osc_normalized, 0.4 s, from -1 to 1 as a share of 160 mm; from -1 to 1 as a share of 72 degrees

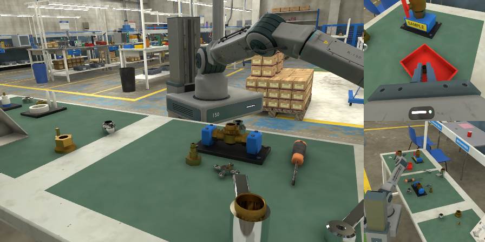R 883 -69 41, 66 -38 -64, -50 -86 0, 11. Base. Camera 964 -731 325, -80 51 -32, 54 84 -4

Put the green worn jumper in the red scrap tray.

[0.000, 0.000, 0.000, 0.004, 0.002, 0.000, 0.39, 0.000, 0.000, 0.000]
